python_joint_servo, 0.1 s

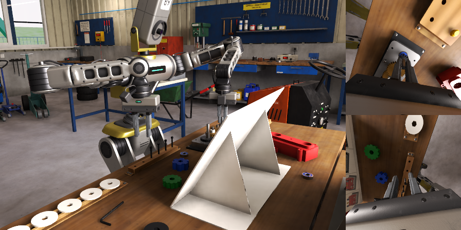R joints 110 82 -102 126 -83 95 -73, 330 -331 132, 1 0 -100, -89 -45 -1, 28. L joints 112 32 -116 114 -78 70 6, 381 106 82, 0 0 -100, 94 35 0, 11. Torso joints 380. Base. Camera 944 -956 412, -60 76 -25, 79 61 -2
right.servo_j([1.927, 1.435, -1.773, 2.195, -1.445, 1.658, -1.281])
right.gripper.move(0.028)
left.servo_j([1.955, 0.558, -2.023, 1.994, -1.358, 1.230, 0.110])
left.gripper.move(0.011)
torso.move(0.380)
base.move(0.000, 0.000, 0.000)

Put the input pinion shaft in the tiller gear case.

left.servo_j([1.952, 0.558, -2.024, 1.993, -1.362, 1.229, 0.105])
left.gripper.move(0.000)
